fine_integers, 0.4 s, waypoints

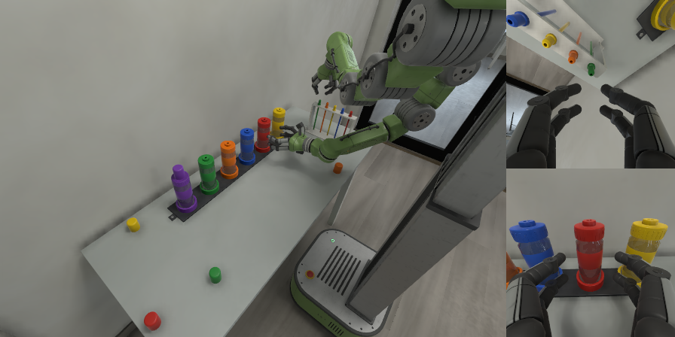R 520 -12 863, 98 -2 -20, -1 -100 1, 72, tips 19 -44 146, 18 44 146, -18 43 146, -18 -45 147. L 490 -321 981, 25 -32 -91, 79 61 1, 28, tips 18 22 147, 18 -22 147, -18 -22 146, -18 23 146. Base. Camera 37 751 1507, 45 -57 -69, -77 -64 2
51958,-1154,86297,24223,-22,19702,7209,1893,-4432,14643,1842,4377,14648,-1842,4318,14622,-1842,-4453,14675,49032,-32104,98065,12179,24699,-2482,2797,1836,2217,14650,1842,-2180,14658,-1842,-2186,14632,-1842,2271,14619,0,0,0

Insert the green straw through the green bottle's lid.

51959,-1158,86296,24219,-15,19699,7245,1893,-4468,14687,1842,4446,14655,-1842,4436,14618,-1842,-4442,14682,49066,-32112,93720,11976,24801,-2617,2321,1836,2004,14675,1842,-2008,14678,-1842,-2011,14665,-1842,1946,14658,1,8,-2
